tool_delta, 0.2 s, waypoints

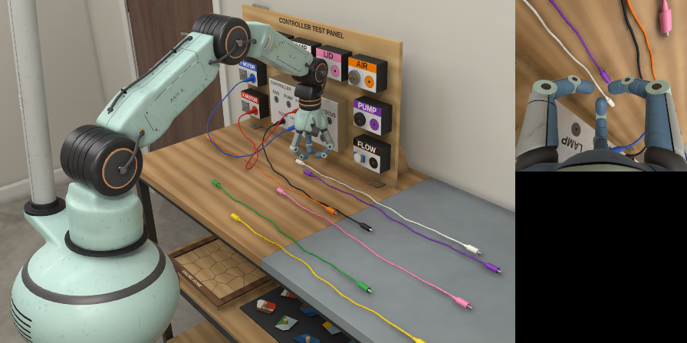R 100 767 1573, -1 100 0, -90 -1 44, 22, tips 0 -19 133, 16 10 132, -16 9 133. Base. Camera 828, -3 45 89, 100 7 0

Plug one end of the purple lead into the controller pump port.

R504494539500500500501t500500500i500500500m500500500 B500500500
